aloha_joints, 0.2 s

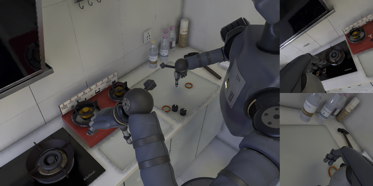R joints -37 45 10 110 7 -86 110, 247 -541 88, 1 -1 -100, -11 -99 1, 58, tips 15 10 124, 24 83 125, 6 84 125, -10 40 67, -21 39 60. L joints 63 46 -46 123 61 -91 38, 494 150 435, 0 0 -100, -91 41 0, 96, tips 15 12 123, 21 -106 124, 4 -106 125, -13 -107 122, -28 -104 102. Torso joints 875. Base. Camera 357 603 1026, 8 -73 -67, -100 -8 -3
[1.096, 0.802, -0.801, 2.154, 1.064, -1.594, 0.664, 1.00, 0.015, 0.012, 0.123, 0.021, -0.106, 0.124, 0.004, -0.106, 0.125, -0.013, -0.107, 0.122, -0.028, -0.104, 0.102, -0.639, 0.780, 0.176, 1.924, 0.119, -1.499, 1.924, 0.61, 0.015, 0.010, 0.124, 0.024, 0.083, 0.125, 0.006, 0.084, 0.125, -0.010, 0.040, 0.067, -0.021, 0.039, 0.060, 0.875, 0.000, 0.000, 0.000]

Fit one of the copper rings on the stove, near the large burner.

[1.096, 0.802, -0.801, 2.154, 1.064, -1.595, 0.664, 1.00, 0.015, 0.012, 0.123, 0.021, -0.106, 0.124, 0.004, -0.106, 0.125, -0.013, -0.107, 0.122, -0.028, -0.104, 0.102, -0.699, 0.738, 0.254, 1.859, 0.148, -1.481, 1.981, 0.61, 0.015, 0.010, 0.124, 0.024, 0.084, 0.125, 0.006, 0.084, 0.125, -0.010, 0.040, 0.067, -0.021, 0.039, 0.060, 0.875, 0.000, 0.000, 0.000]
